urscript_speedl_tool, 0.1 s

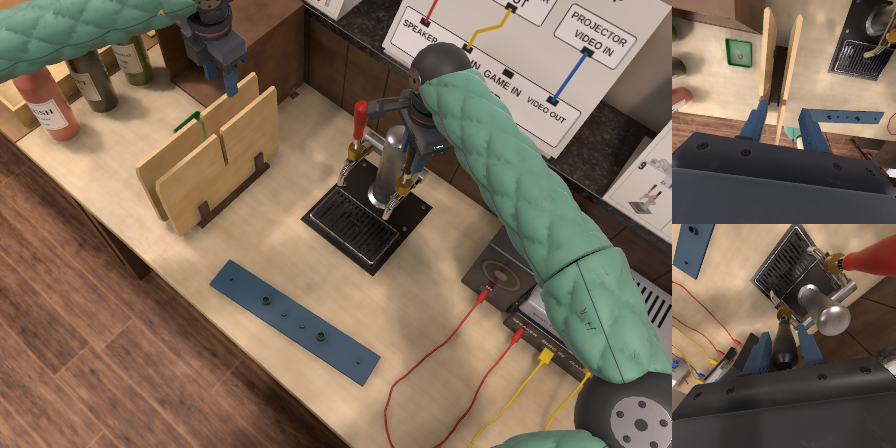R 185 782 538, 0 100 0, -30 0 95, 36. L -157 732 650, 0 100 0, 73 0 -69, 44. Base. Camera 1073, 6 89 45, 100 -6 0

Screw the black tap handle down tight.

speedl(in_tool([-0.007, -0.003, 0.001, 0.00, 0.00, -1.93]), a=5) # right
rq_move(171) # right
speedl(in_tool([0.003, 0.003, 0.001, 0.00, 0.00, 0.00]), a=5) # left
rq_move(153) # left
set_base([0.000, 0.000, 0.00])
